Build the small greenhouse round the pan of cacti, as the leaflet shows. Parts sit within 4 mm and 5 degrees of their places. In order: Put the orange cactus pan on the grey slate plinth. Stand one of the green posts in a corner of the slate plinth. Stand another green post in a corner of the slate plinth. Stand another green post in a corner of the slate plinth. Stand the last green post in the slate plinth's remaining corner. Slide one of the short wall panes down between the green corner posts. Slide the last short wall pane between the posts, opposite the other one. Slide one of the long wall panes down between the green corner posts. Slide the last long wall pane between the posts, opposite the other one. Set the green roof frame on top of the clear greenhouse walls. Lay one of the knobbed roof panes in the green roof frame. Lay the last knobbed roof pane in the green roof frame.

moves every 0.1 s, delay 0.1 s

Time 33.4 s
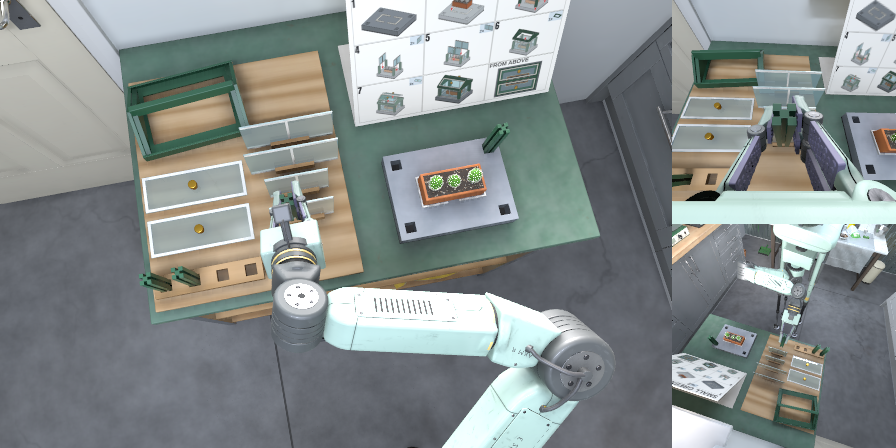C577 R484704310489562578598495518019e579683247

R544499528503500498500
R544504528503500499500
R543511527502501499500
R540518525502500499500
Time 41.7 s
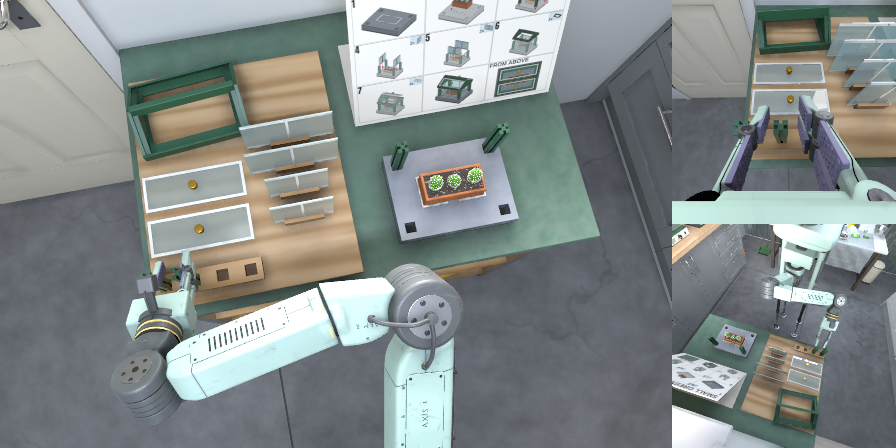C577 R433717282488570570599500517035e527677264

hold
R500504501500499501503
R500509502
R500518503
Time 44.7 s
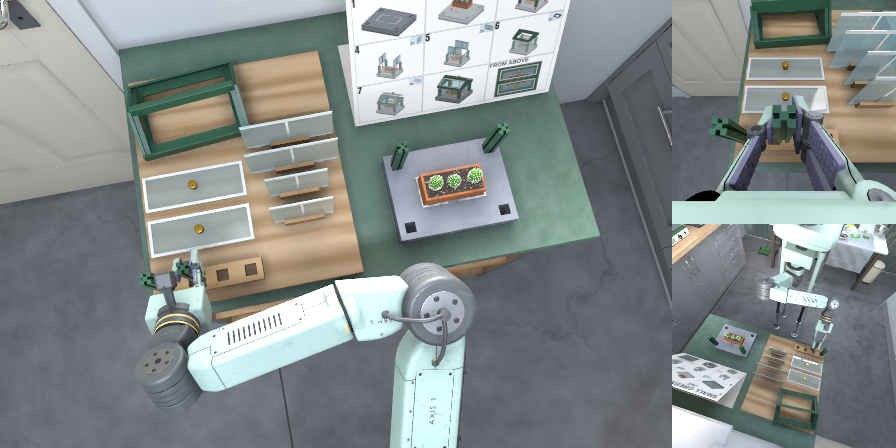C577 R440723285486570570598501518019e535681265

R551499512501500501500
R552499511
R552500511
R552500512501500501500
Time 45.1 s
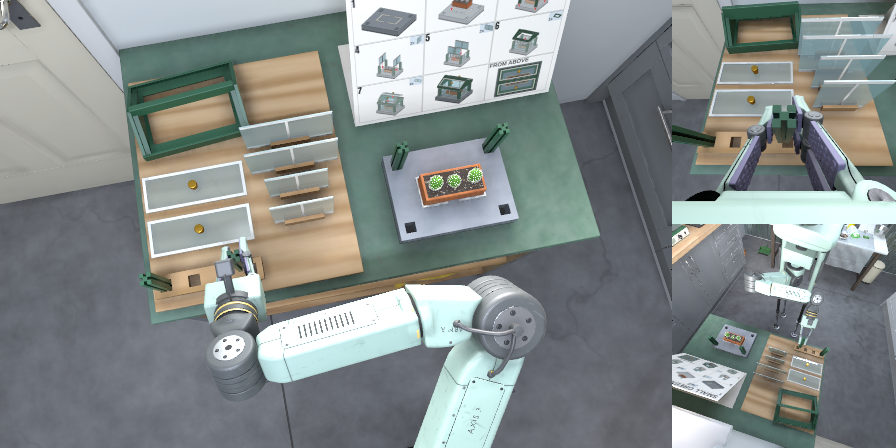C577 R461722289485569571598502519019e560684259

R552499512
R551499511501501501500
R552500511
R551500511501500501500
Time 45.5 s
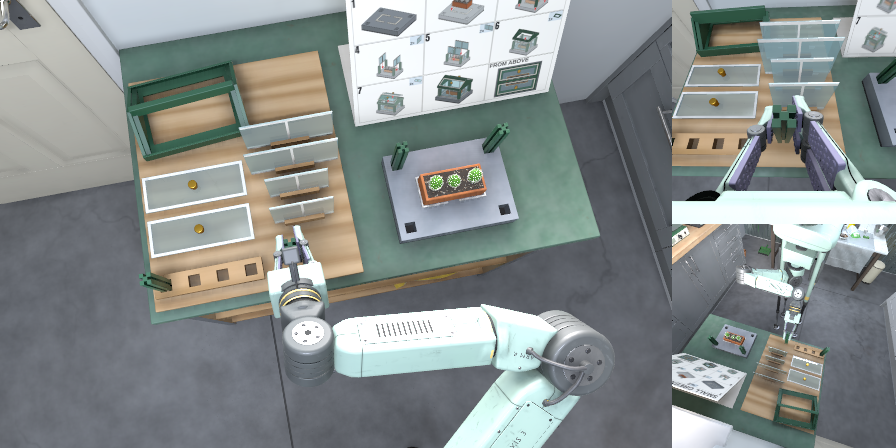C577 R484722294484567572598504519019e584691246

R552500512
R551499511
R551499511501501501500
R551499512
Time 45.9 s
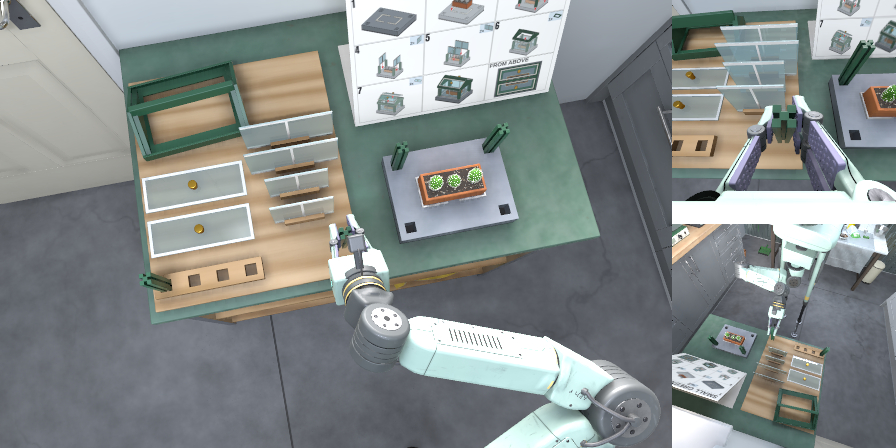C577 R507722299483567573598505519019e602701228

R551500512501500501500
R551500511501500501500
R552499511
R551499511501500501500
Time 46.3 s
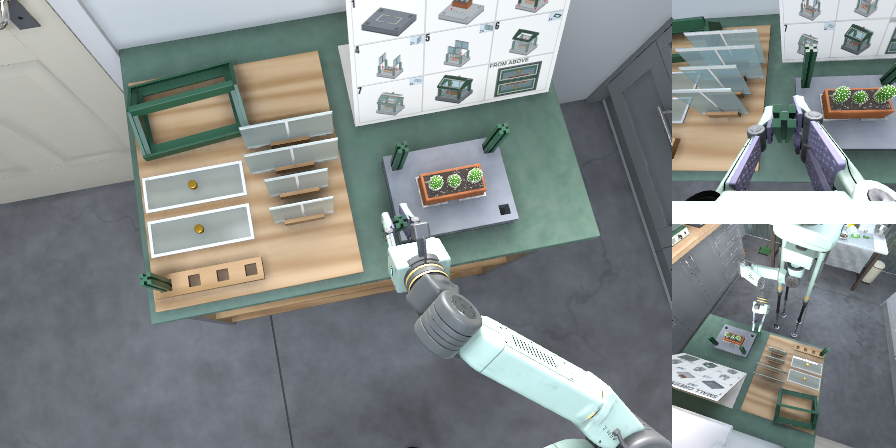C577 R530721304482565574598506519019e611712210

R552499512
R552500511501501501500
R551500511501501501500
R551499511
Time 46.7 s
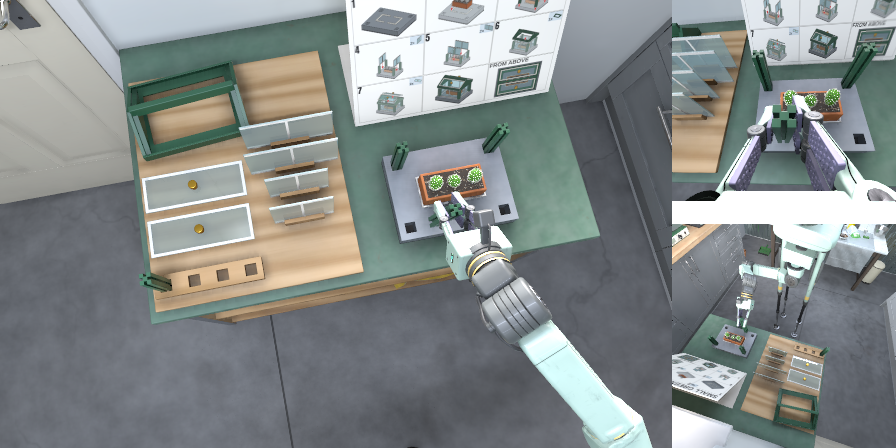C577 R553721308481564574598508519019e614720197

R552499511501500501500
R551499511
R545501510
R535505508501501500500
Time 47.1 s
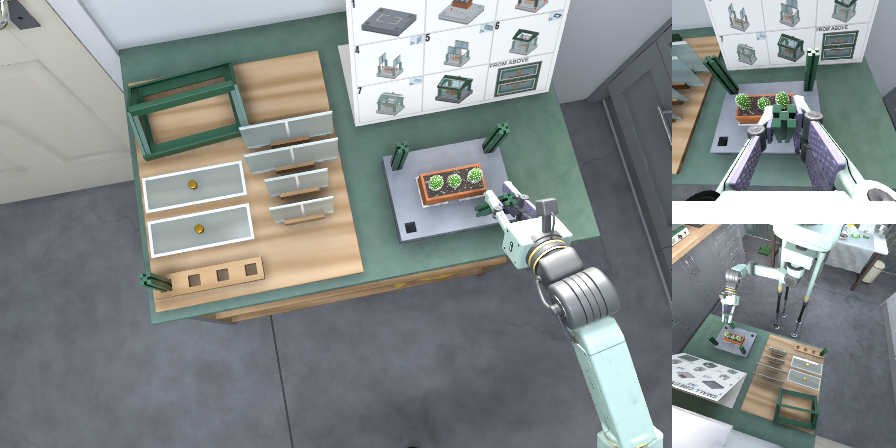C577 R575721313479563575598509519019e614724191

R522509505
R511512502
R504510501
R500505500500500500500
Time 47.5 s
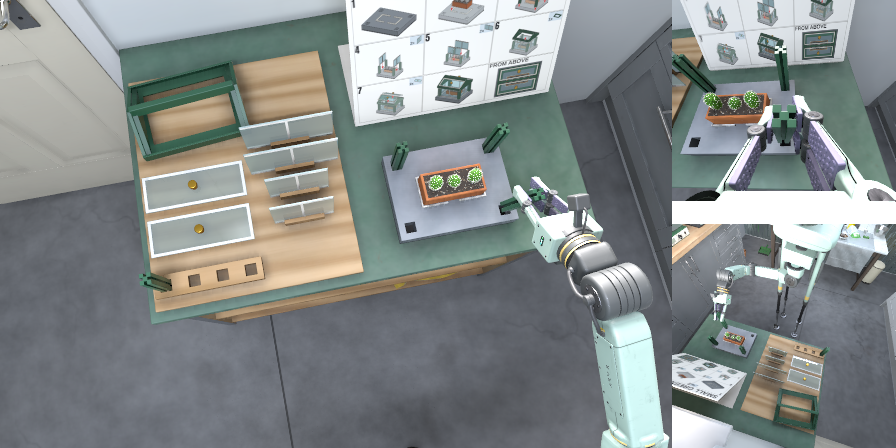C577 R586725315480562576598509518019e614728190

hold
hold
hold
R500501500
R500502500
